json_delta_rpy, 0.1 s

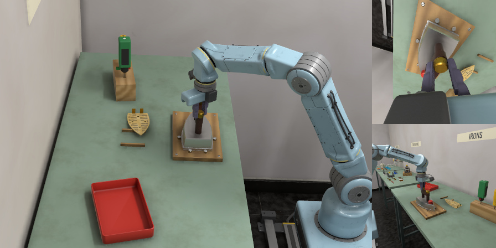R 514 -199 138, -1 -1 -100, 82 58 -1, 24. Base. Camera 666 1386 1165, -5 -83 -56, -100 2 6

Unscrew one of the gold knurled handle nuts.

{"arm": {"position": {"x": 1.6, "y": -1.4, "z": 0.0}, "rotation": {"roll": 0.1, "pitch": 0.2, "yaw": 9.2}, "grip": 0.00}}
